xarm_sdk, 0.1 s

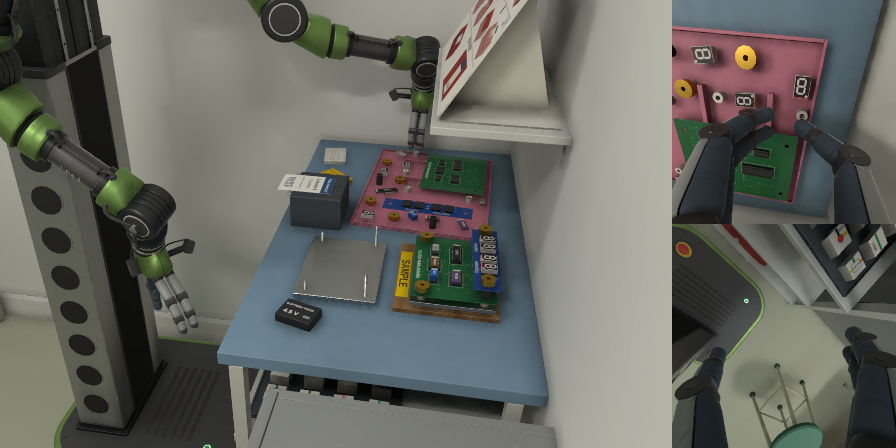R 146 -204 723, 26 -13 -96, 70 -65 28, 126, tips 0 -75 146, 12 74 147, -12 74 147. L 581 414 855, -5 -11 -99, 8 99 -12, 22, tips 0 20 146, 12 -19 147, -12 -19 147. Base. Camera 598 -1119 1503, -12 85 -51, 99 15 2
right.set_servo_cartesian([146.3, -204.4, 722.9, 163.8, -4.3, 48.4])
right.set_gripper_position(850)
right.move_thumb(0.0, -74.9, 145.6)
right.move_index(11.5, 73.7, 146.7)
right.move_middle(-11.5, 73.7, 146.7)
left.set_servo_cartesian([581.5, 414.3, 855.1, -173.2, -2.1, 175.2])
left.set_gripper_position(146)
left.move_thumb(0.0, 20.0, 145.7)
left.move_index(11.5, -18.8, 146.8)
left.move_middle(-11.5, -18.8, 146.8)
base.move(0.0, 0.0, 0.0)

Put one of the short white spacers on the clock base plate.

right.set_servo_cartesian([146.5, -204.4, 722.8, 163.7, -4.3, 48.4])
right.move_index(11.5, 73.6, 146.7)
right.move_middle(-11.5, 73.6, 146.7)
left.set_servo_cartesian([580.1, 415.0, 845.1, -173.2, -2.1, 175.2])
left.set_gripper_position(145)
left.move_thumb(0.0, 19.5, 146.0)
left.move_index(11.5, -18.6, 146.9)
left.move_middle(-11.5, -18.6, 146.9)
base.move(0.1, 0.0, 0.0)
